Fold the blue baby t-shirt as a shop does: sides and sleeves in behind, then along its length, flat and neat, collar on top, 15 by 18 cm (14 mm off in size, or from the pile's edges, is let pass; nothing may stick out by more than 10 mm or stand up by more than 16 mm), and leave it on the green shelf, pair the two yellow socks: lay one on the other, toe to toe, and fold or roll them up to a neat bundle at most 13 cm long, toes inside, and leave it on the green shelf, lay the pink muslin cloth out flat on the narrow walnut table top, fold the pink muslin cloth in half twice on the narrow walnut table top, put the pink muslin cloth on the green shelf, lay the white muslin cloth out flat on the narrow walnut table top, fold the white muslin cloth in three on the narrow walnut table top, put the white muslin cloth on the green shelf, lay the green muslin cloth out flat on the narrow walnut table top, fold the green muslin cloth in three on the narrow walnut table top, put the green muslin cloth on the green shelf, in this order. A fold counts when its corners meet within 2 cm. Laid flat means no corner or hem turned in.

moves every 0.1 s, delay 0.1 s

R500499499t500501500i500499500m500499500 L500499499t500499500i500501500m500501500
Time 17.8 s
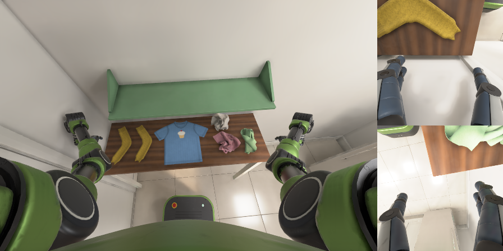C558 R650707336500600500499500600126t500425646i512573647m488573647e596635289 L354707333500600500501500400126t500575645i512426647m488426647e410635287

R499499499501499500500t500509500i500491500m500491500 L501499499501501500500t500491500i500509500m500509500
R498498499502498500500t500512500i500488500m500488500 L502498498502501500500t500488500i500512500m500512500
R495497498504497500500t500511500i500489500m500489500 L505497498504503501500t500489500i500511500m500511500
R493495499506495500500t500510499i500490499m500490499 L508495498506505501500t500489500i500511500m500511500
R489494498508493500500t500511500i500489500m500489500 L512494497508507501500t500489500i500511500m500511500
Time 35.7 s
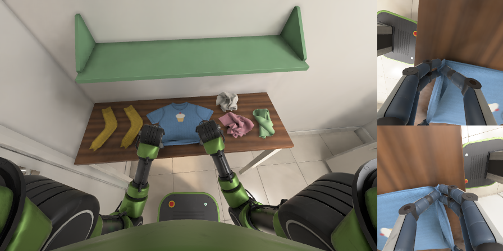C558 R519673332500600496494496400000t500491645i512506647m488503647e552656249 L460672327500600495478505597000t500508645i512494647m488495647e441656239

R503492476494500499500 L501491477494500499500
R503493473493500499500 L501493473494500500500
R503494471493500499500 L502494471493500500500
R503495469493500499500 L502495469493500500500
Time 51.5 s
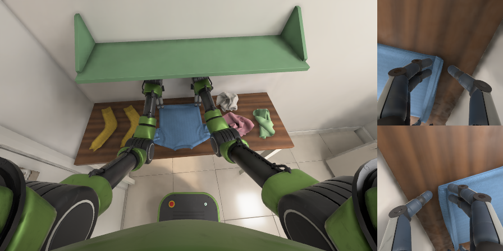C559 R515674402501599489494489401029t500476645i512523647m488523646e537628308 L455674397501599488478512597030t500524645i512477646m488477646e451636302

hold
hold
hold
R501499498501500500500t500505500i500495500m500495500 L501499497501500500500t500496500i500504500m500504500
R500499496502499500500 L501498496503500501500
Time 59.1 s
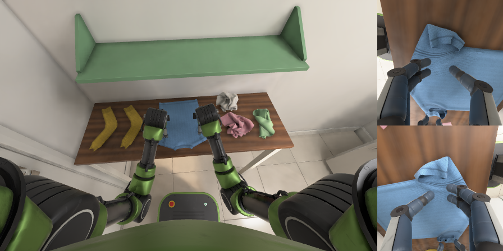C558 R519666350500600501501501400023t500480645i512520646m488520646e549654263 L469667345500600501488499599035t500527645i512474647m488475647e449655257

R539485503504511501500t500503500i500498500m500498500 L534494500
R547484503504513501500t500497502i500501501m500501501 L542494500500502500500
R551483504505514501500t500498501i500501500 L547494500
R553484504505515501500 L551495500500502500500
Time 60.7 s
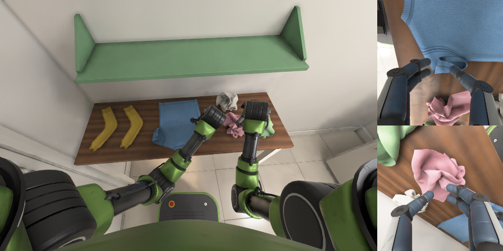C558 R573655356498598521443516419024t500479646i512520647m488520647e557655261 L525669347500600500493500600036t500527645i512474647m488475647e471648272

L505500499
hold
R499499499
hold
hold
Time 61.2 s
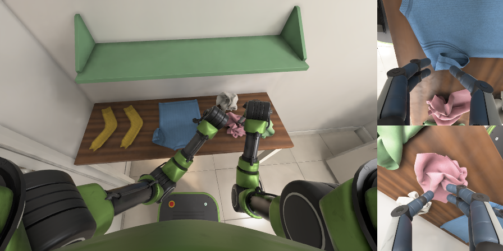C558 R574655356499598521442516420024t500479646i512520647m488520647e557655261 L526669347500600500493500600036t500527645i512474647m488475647e472648273

hold
hold
R498499499 L498500499
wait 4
L499500499
L499502500
L499505500
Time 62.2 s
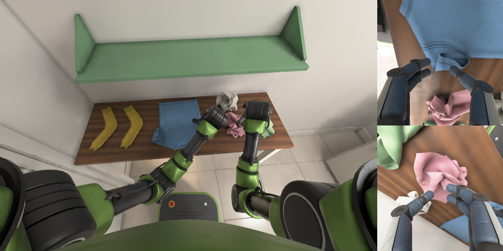C558 R573655356499598521442516420024t500479646i512520647m488520647e557655261 L526669347500600500493500600036t500527645i512474647m488475647e472648272

L498508500
L498511500
L498513500
L499513500
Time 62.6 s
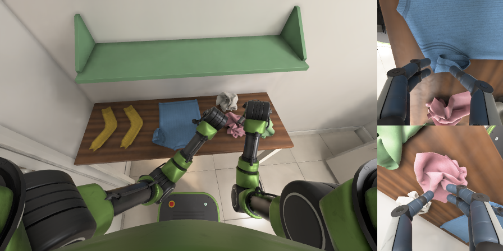C558 R573655356499598521442516420024t500479646i512520647m488520647e557655261 L526673347500600500493500600036t500527645i512474647m488475647e471648272

L499512500
L499509500
L498506499
L499503499
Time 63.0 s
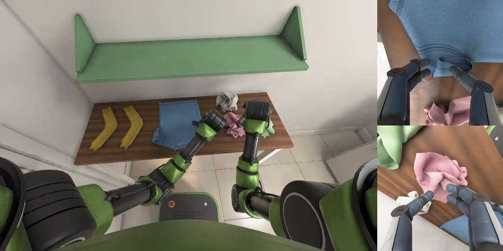C558 R573655356499598521442516420024t500479646i512520647m488520647e557655261 L526676347500600500493500600036t500527645i512474647m488475647e470649271

hold
hold
hold
L499500500t500496500i500505500m500505500
Lt500495500i500506500m500506500
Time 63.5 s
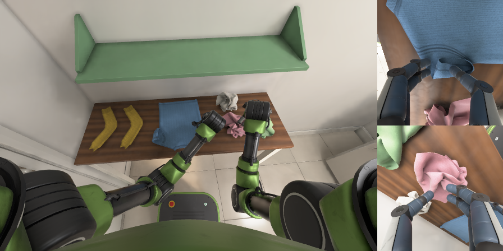C558 R573655356499598521442516420024t500479646i512520647m488520647e557655261 L526676347500600500493500600035t500526645i512474647m488475647e470649271

L499499501
L499499501t500495500i500506500m500506500
L499499502t500495500i500506500m500506500
Lt500495500i500506500m500506500
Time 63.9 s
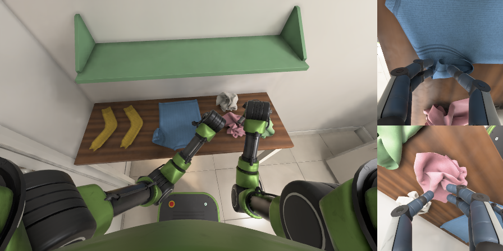C558 R573655356499598521442516420024t500479646i512520647m488520647e557655261 L525676348500600500493500600023t500521645i512481647m488481647e470649271

L499499502t500495500i500506500m500506500
Lt500495500i500506500m500506500
L499499501t500495500i500506500m500506500
L499499501t500495500i500506499m500506499
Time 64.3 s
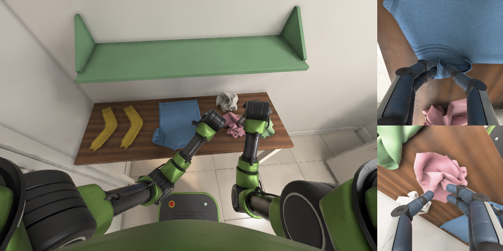C558 R573655356499598521442516420024t500479646i512520647m488520647e557655261 L525676349500600500493500600010t500515645i512487647m488488647e470649272

L499499501t500495500i500506499m500506499
L499500501t500495500i500506500m500506500
L499500501t500495500m500505500
Lt500495500i500505500m500505500
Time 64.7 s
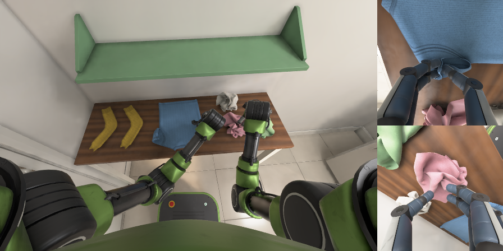C558 R573655356499598521442516420024t500479646i512520647m488520647e557655261 L525676349500600500493500600000t500510646i512494647m488494647e470648272

Lt500494500i500506500m500506500
Lt500494499
Lt500493497i500505498m500506497
Lt500483492i500513494m500515493
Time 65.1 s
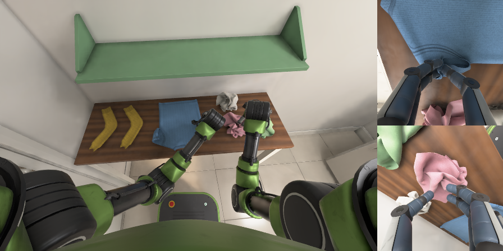C558 R573655356499598521442516420024t500479646i512520647m488520647e557655261 L525677349500600500493500600000t500508647i512497647m488495648e470648272

Lt500475486i500519490m500521489
Lt500473485i500521489m500523488
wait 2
R498499499 L499498499501500500500t500475485
R497499500500501500500 L498497498502500499500
R496499500500502501500 L497496498505500498500
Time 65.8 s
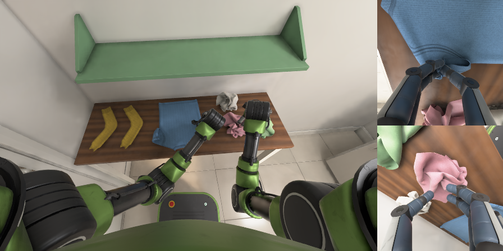C558 R573655356499598521442516420024t500479646i512520647m488520647e557655261 L525676349500600501493499600000t500507646i512499647m488496648e470649272

R494500501501503501500 L496495497507500496500
R491501502501504501500 L494493497509500495500
R487502504501505501500 L493491496511500494500
R484502506501507501500 L492490496513500493500
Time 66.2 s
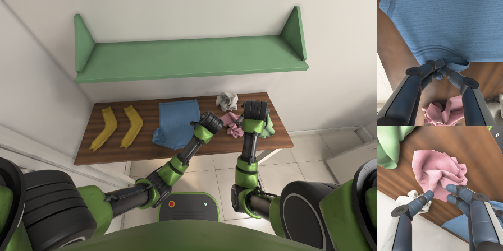C558 R571656357498598522439516423024t500479646i512520647m488520647e556654261 L524674349505599510493491599000t500507646i512499647m488496648e466651267

R481503508501508502500 L491490496515500492500
R478503510501508502500 L490491497515500491500
R476504512500509502500 L489493497515500492500
R472505514500509502500 L488494497514500493500
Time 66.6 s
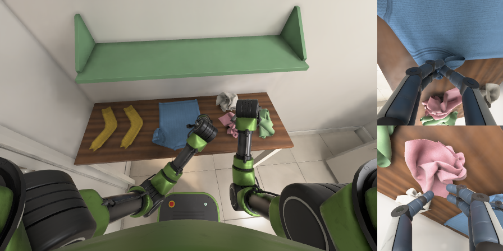C558 R564657361498597522431515429024t500479646i512520647m488520647e555654264 L521671349514595527491474596000t500506646i512499647m488496648e459654260

R469506516499510502500 L488495497513500494500
R465507520500510502500 L487496498512500494500
R463508522500510502500 L487496498511500494500
R461508525500510502500 L486497498511500494500
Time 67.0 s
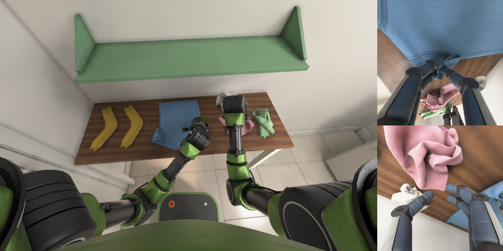C558 R551660368499598522423513438024t500479646i512520647m488520647e550653271 L515670349521590539490462592000t500506646i512499647m488496648e450655254

R460508526499511502500 L487496498511500494500
R460509528499511503500 L488497498512500494500
R460509528499511503500 L490498498511500495500
R462509529499510502500 L492499498510500496500
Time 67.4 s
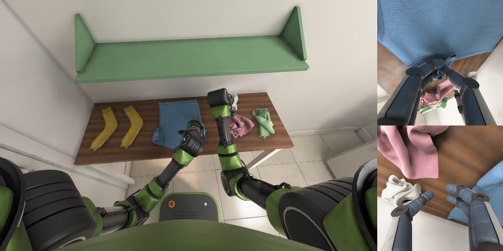C558 R540663377498598521416510447024t500479646i512520647m488520647e547649279 L514669348526583550487452587000t500506646i512499647m488496648e446656246

R464508529498510502500 L494499498508500496500
R466508529497510501500 L496499499506500497500
R467509530495510501500 L497500499
R468509530494509501500
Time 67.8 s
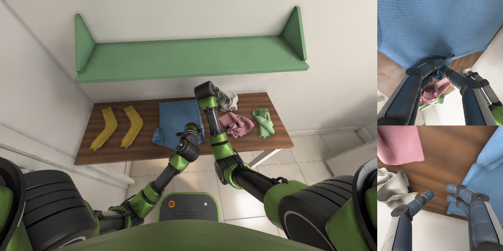C558 R531666385499598518411508455024t500479646i512520647m488520647e541643290 L513669348528579554485447584000t500506646i512499647m488496648e443656242

R470509531494509501500 L498500499501500500500
R471509532494509501500 L498499499501500500500
R471509533494509501500
R473508532495509501500 L499499499501500500500
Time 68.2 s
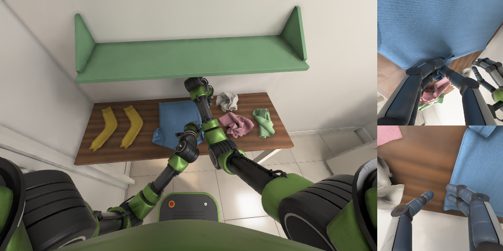C558 R521669395500599511407504464024t500479646i512520647m488520647e534632303 L512669348528578555485447583000t500506646i512499647m488496648e442656241

R476507530495508501500
R481506525496507501500
R484505521497506501500
R489504515498505501500
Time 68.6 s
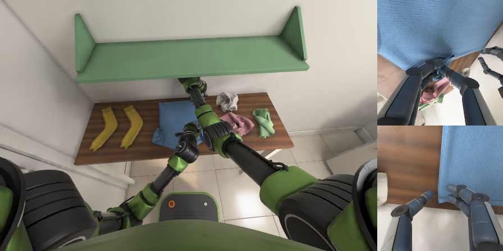C558 R514672405500600505404501472024t500479646i512520647m488520647e529618315 L512669348528578556485446583000t500506646i512499647m488496648e442656241

R492502510
R496500505499502500500
hold
hold
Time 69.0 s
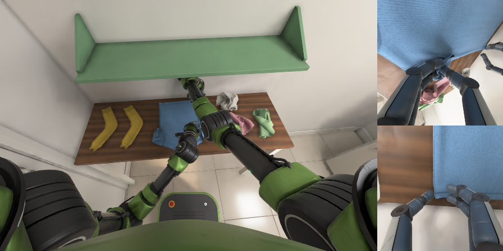C559 R512673407500600504403501475024t500479646i512520647m488520647e527611320 L512669348528578556485446583000t500506646i512499647m488496648e442656241

R500500499
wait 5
R502498499
L501500499
hold
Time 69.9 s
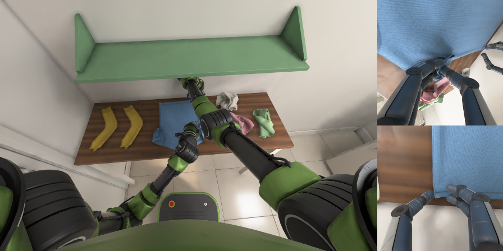C558 R512673407500600504403501475024t500479646i512520647m488520647e527611320 L512669348528578556485446583000t500506646i512499647m488496648e442656241

hold
L501499499
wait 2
R501501498
R501502498
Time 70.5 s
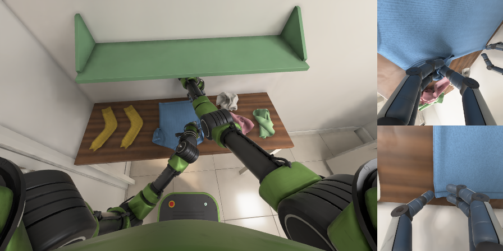C558 R513673407500600504403501475024t500479646i512520647m488520647e527611320 L512669348528578556485446583000t500506646i512499647m488496648e442656241

R500504499
R500506499499501500500
R500508500499502500500
R500509500
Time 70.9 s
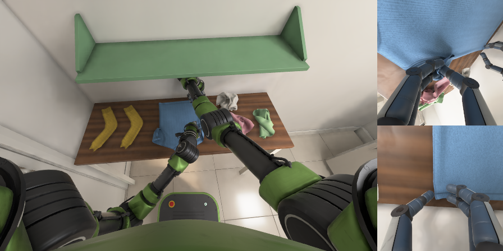C558 R513675407500600503403501476024t500479646i512520647m488520647e527610321 L512669348528578556485446583000t500506646i512499647m488496648e442656241

R500509500499502500500
R500509499
R500506499
R500505499500501500500
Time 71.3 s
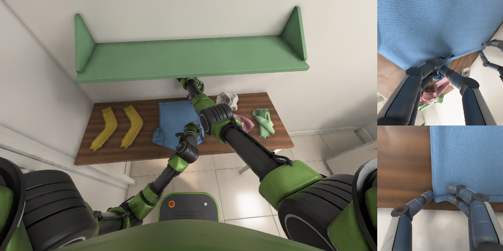C559 R512678407500600502403501477023t500479646i512520646m488520647e526606323 L512669348528578556485446583000t500506646i512499647m488496648e442656241

hold
hold
hold
hold
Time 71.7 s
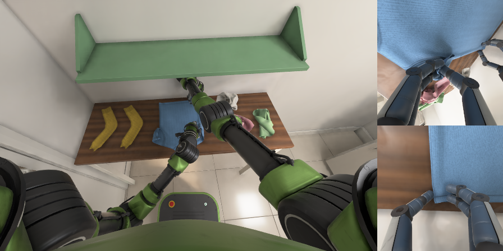C558 R510678409500600502402500478023t500479646i512519646m488519646e523604325 L510669349528578556486446583000t500506646i512499647m488496648e440656243

Ri500501501
Rm500501500
Rt500502500i500500501m500499500
R500501497t500506500i500496501m500495500
R498501497
R497502497t500506500i500495500
R497502497t500506500i500495500m500495500
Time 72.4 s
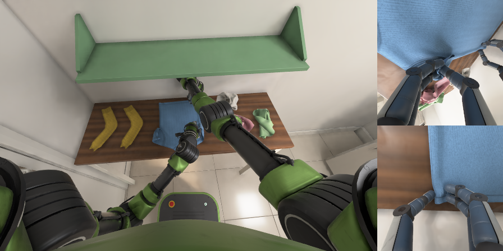C558 R512678408500600502402500478015t500484646i512516647m488516646e525604324 L512669348528578556485446583000t500506646i512499647m488496648e442656242

R496502497t500506500i500495500m500495500
R496501497t500506499i500496500
R496501497t500506499i500496500m500496500
R496501497t500505500i500496501m500496501
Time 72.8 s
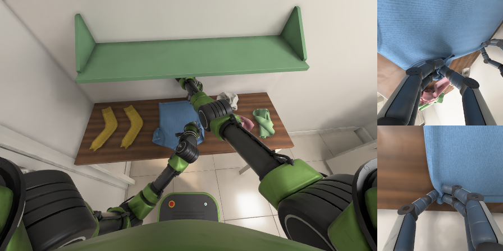C558 R510678407500600502402500478003t500490645i512511646m488510646e524602324 L512669348528578556485446583000t500506646i512499647m488496648e442656242

R497501497t500505500m500496501
Rt500505500i500497501m500496500
Rt500501499i500495500m500494500
Ri500495500
